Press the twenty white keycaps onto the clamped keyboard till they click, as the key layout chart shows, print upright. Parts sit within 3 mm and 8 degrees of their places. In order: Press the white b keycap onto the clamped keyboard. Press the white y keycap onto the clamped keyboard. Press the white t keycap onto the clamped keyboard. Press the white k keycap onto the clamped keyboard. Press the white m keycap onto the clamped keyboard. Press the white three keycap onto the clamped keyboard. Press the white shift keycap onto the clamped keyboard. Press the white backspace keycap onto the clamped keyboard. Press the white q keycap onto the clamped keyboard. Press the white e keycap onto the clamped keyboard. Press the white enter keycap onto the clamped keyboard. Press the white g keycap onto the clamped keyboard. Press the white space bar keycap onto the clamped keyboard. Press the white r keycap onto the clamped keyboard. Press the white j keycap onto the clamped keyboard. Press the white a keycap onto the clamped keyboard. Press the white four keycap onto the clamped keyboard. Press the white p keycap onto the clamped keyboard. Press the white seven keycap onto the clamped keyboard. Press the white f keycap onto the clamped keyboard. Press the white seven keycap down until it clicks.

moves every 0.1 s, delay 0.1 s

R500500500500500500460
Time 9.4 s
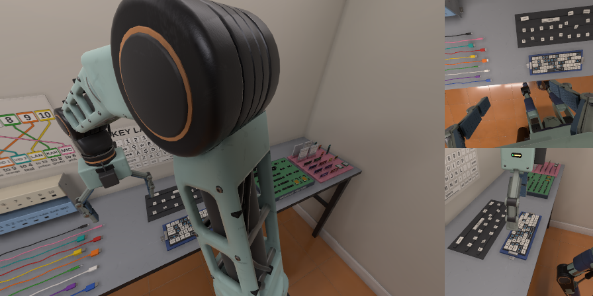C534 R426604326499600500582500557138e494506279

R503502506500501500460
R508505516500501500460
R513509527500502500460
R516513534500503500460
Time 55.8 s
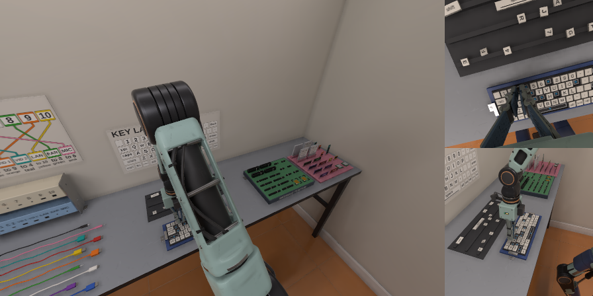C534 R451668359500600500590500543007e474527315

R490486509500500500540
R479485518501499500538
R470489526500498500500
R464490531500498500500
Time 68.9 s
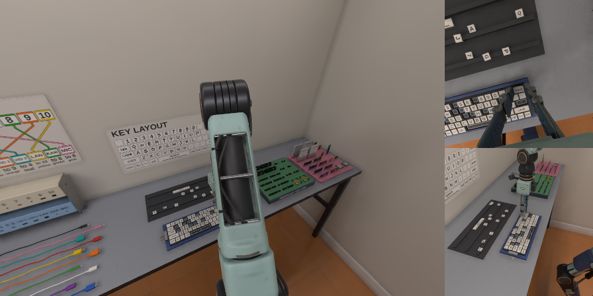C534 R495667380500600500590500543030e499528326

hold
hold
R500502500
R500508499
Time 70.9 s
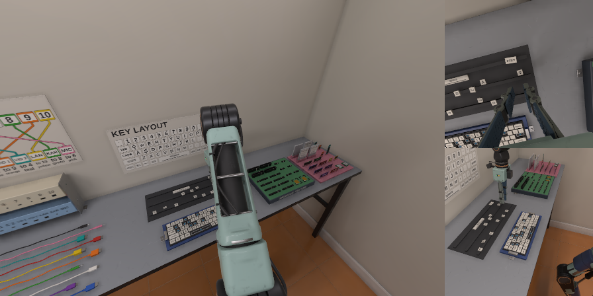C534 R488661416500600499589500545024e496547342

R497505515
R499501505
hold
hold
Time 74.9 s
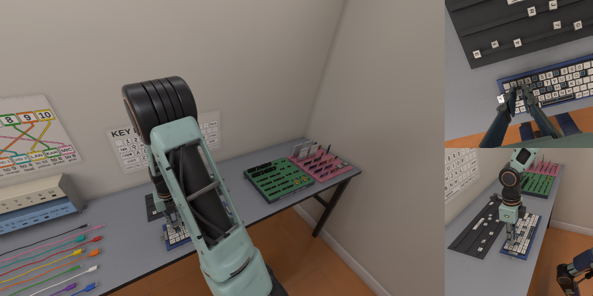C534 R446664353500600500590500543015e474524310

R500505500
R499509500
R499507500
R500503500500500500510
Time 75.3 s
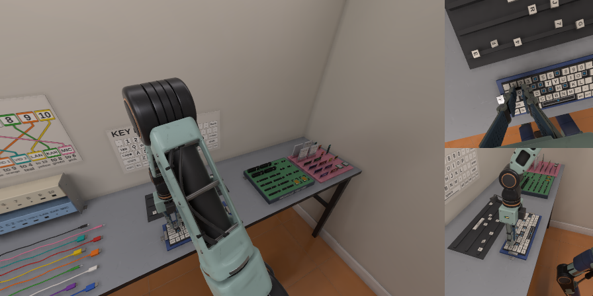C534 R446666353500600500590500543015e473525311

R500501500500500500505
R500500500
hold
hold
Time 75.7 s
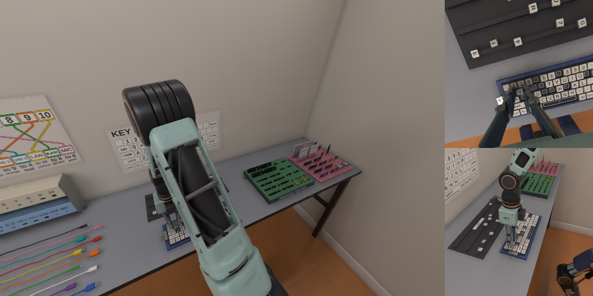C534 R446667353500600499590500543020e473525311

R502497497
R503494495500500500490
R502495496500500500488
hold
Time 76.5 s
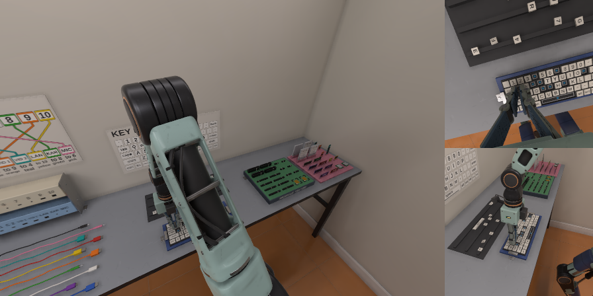C534 R447666351500600499590500543007e474524310

R500512500
hold
hold
R500500500
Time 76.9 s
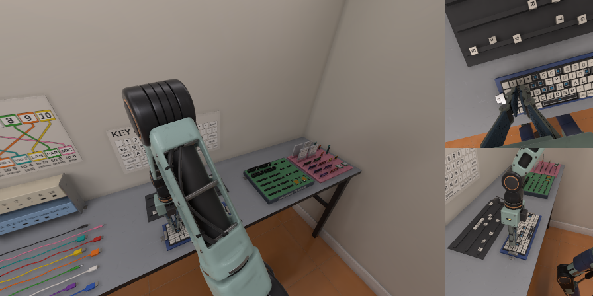C534 R446668352500600500590500543007e473525312

R498491501500500499518
R488485507
R477485514
R466489521
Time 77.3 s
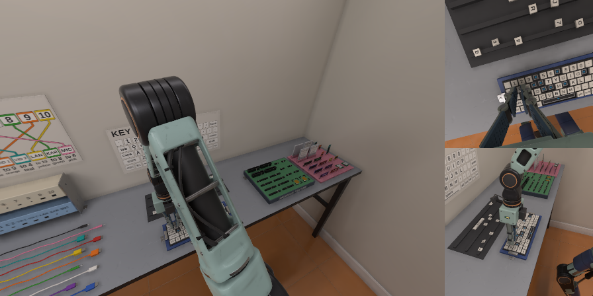C534 R444664352500600500590500543017e473524310

R459491525
R457496526
R459502525
R466506521
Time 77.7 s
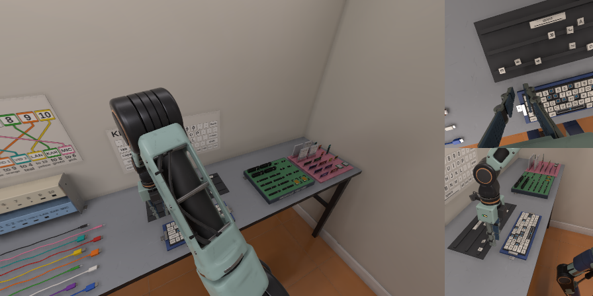C534 R428660362501600500590499543025e466530312

R475506515
R486504508
hold
hold
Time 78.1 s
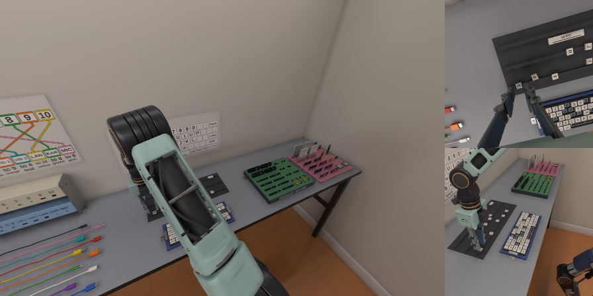C534 R417662369501600499590499543025e460538316

hold
R501508501500499501500
R502515501
R502515501500499500500
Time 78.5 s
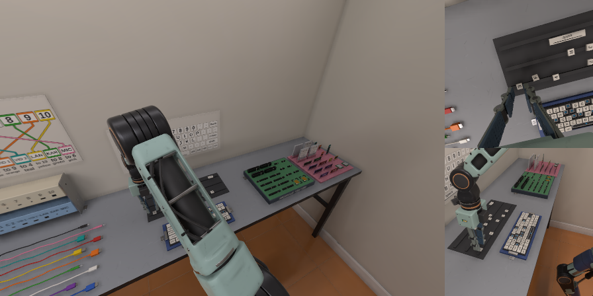C534 R417663369500600500590500544025e460539317

R501511500
R500506500
hold
R500501501500500500486
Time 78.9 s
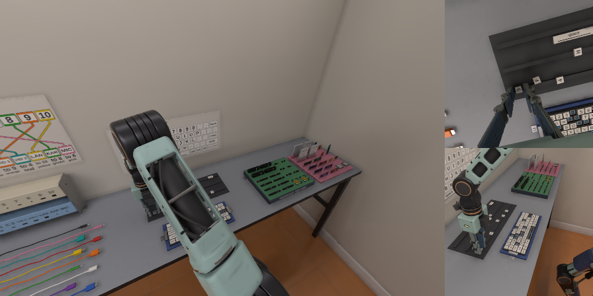C534 R417669369500600500590500544025e459541319

hold
hold
hold
hold
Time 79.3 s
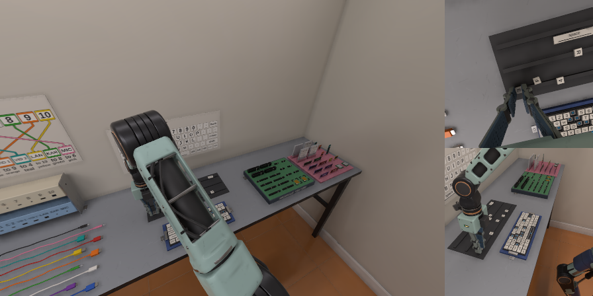C534 R417669370500600499590500544015e459542319

hold
R500491500500500500494
R501484499500499500500
R508484497500491500500
R516490494500482500500
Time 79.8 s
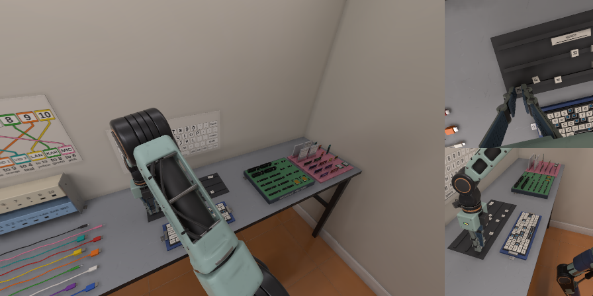C534 R417665370500600500589500545015e460539318

R522492492500474500500
R525493490499469500500
R527495489499468500500
R528496490499468500500
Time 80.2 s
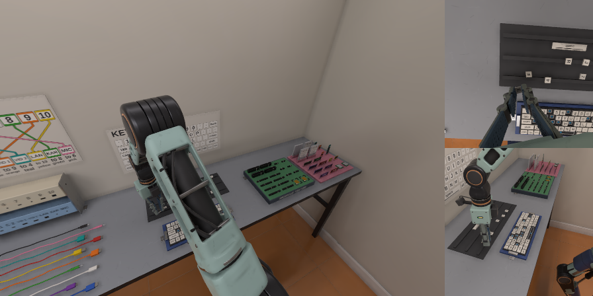C534 R426661366500600500567500574015e468532317

R528498489499467500500
R528500489499467500500
R527502490500468500500
R528503489500467499500
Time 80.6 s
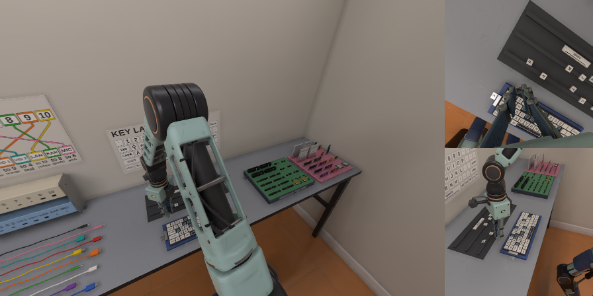C534 R439660362500600500524500597015e479527317

R528505489500468500500
R527507490499469500500
R522507492499474500500
R516506494499480499500
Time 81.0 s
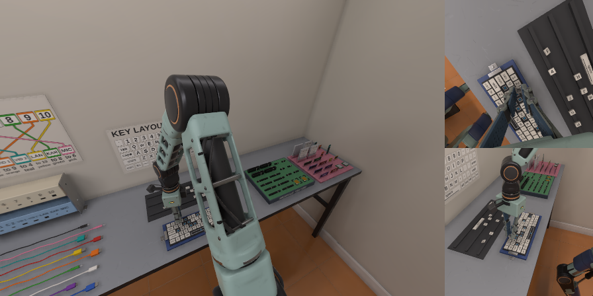C534 R450662358500600500481500598015e488524318

R509504496500489500500
R503501499500497500500
hold
hold
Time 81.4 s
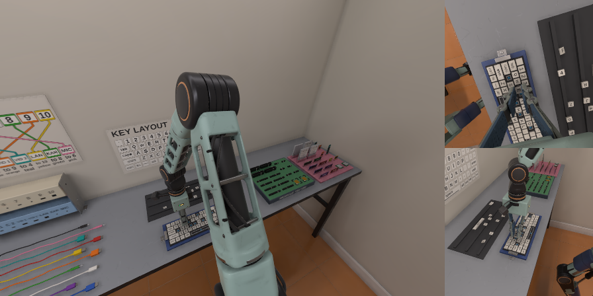C534 R455664355500600500457500590015e491523319

R500506500500500500500
R500510500
R500508501
R500503501501500500510
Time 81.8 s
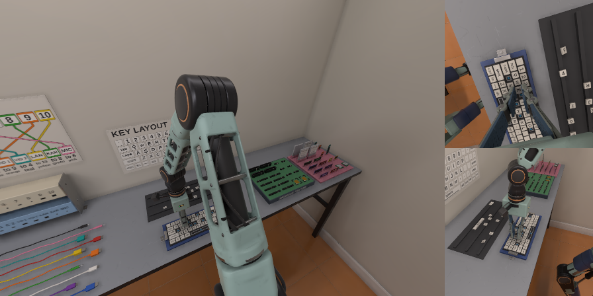C534 R455667355500600500457500590015e490525320

R500501500500500500505
R500501500500500500500
hold
R500500500
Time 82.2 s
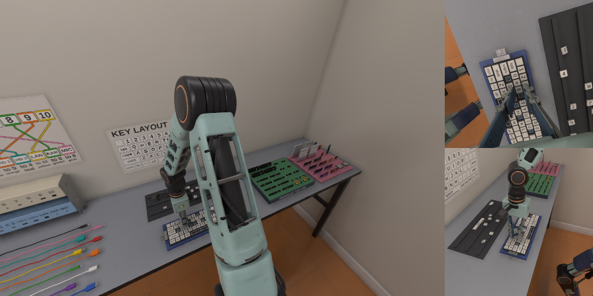C534 R455667356500600500457500590022e490525321

R500497500
R500494500500500500488
hold
hold
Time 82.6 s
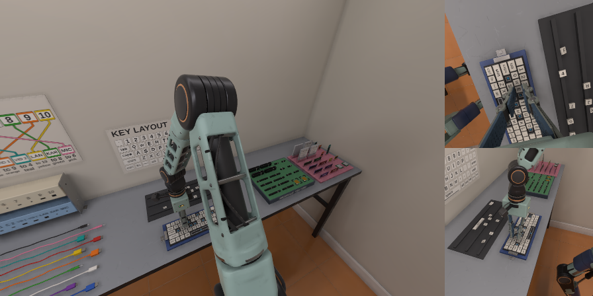C534 R455666356500600500457500590015e490524320

R500500500
R500501500
R500508500
R501515500
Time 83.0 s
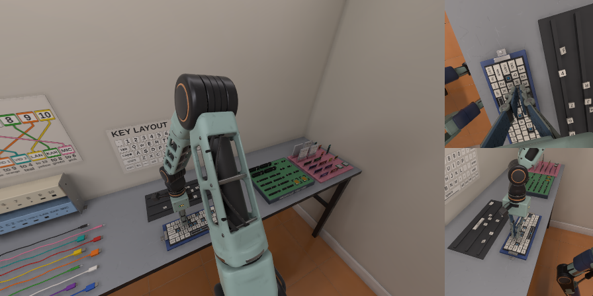C534 R455666356500600500457500590007e490524320

R501512499
hold
hold
R500500499
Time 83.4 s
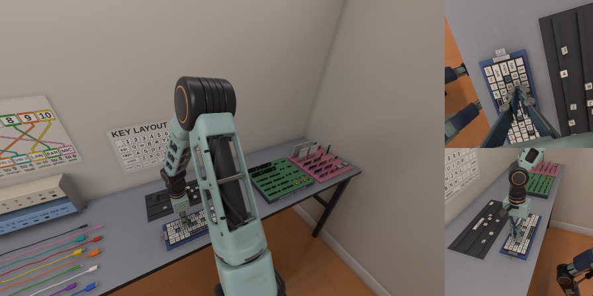C534 R455668356500600501457499590007e490525322

R501492502500502499532
R505487513500508500500
R509488526500516500500
R512491538500524500500
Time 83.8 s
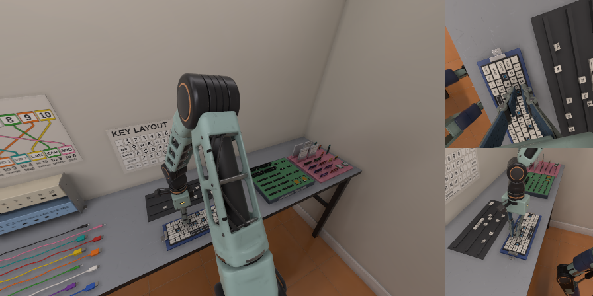C534 R457664360500600500465500594020e491524320

R513492544500528500500
R515492546500530500500
R515494546500530500500
R516496547501530499500
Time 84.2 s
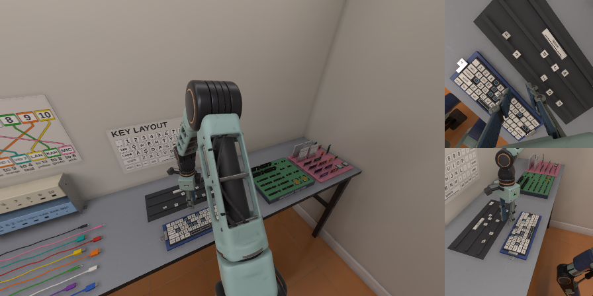C534 R463660379500600499507501600039e493527325

R516497547501530499500
R515498547501530500500
R515500548501530500500
R515502547501529499500
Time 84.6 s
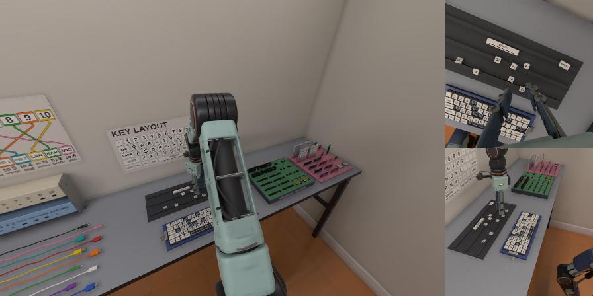C534 R470659399500600499551501586039e493535333

R515503547501530499500
R515505546501530500500
R515506545501528500500
R512506538501524500500
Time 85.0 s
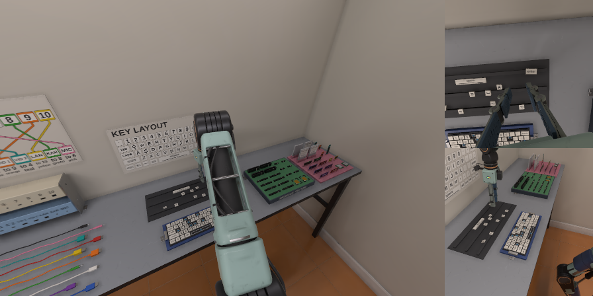C534 R476660420500600499584500554039e492549343

R509506528502518500500
R505503516502509500500
hold
R499500500501500500500
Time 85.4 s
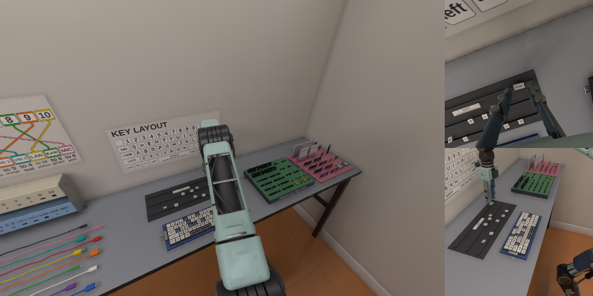C534 R480662430500600499594500535039e492563349

hold
R500501500
R501507501500500500500
R501513500
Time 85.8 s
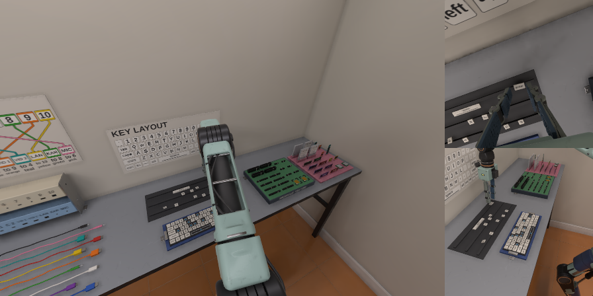C534 R480663430500600500594500535039e492562349

R500514500500501500500
R500511500
R500507500
hold
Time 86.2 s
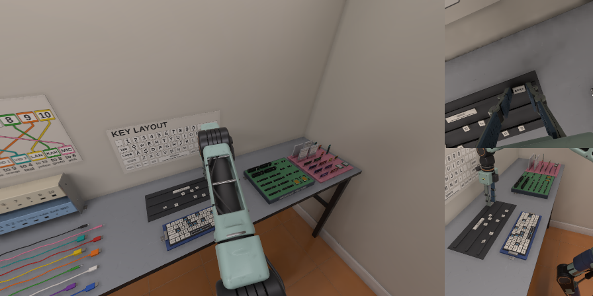C534 R480668430500600500594500534039e492565350

hold
R500501500500500500486
hold
hold
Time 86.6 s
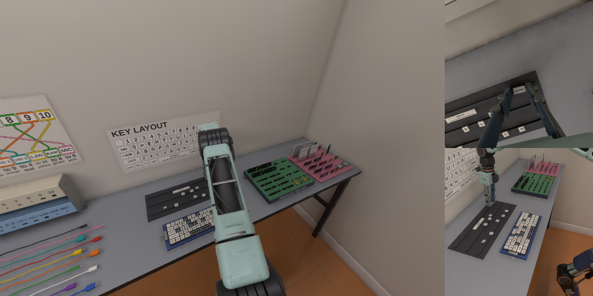C534 R480668430500600500594500534032e492566350

hold
hold
R501500500500500500494
R500496500
R500488501
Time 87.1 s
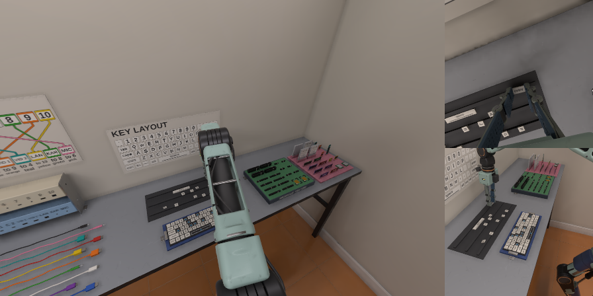C534 R480668430500600500594500534029e492565350

R502484494
R506487482500499500500
R509490471500498500500
R512491462499498500500
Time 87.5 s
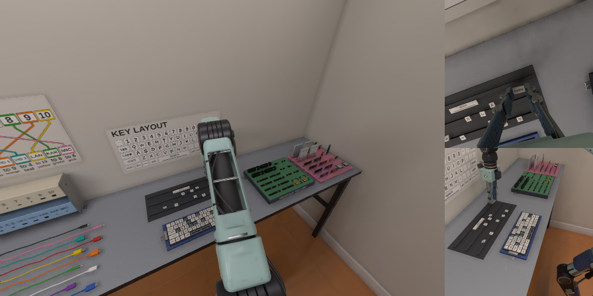C534 R482663425500600501594500535029e493558347

R513493458499498500500
R514494457499498499500
R514496457499498499500
R513499457499498500500
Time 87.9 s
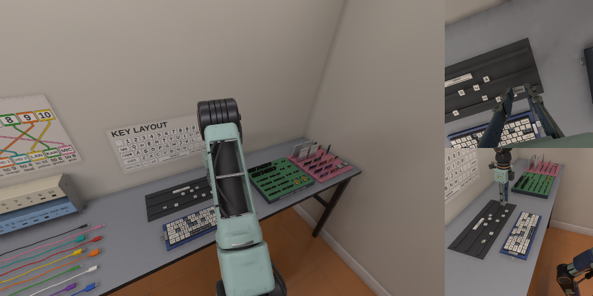C534 R487660407500600501593499538029e495540337

R514501457499498500500
R514502457499498500500
R514505457499498500500
R513507457499498500500
